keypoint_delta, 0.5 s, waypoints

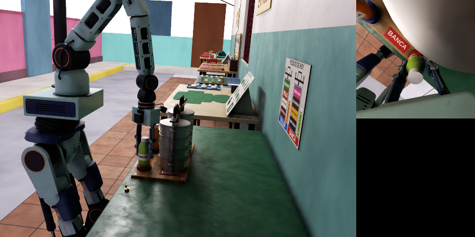R -107 462 1239, 0 100 1, 80 1 -60, 48. Base. Camera 548, 1 25 97, 100 -5 0

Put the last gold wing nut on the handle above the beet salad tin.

R500494500484501512515501488 B500500500
